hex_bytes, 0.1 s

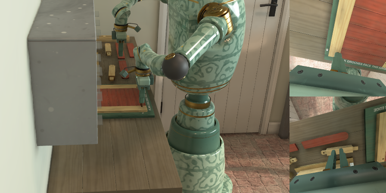R -92 752 2005, 0 100 0, 13 0 -99, 12. L 19 810 1602, 0 100 1, -13 -1 99, 0. Base. Camera 867, 2 44 90, 100 -4 0

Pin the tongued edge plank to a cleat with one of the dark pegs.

800800800800800800E40804802837800800800FFF800800800
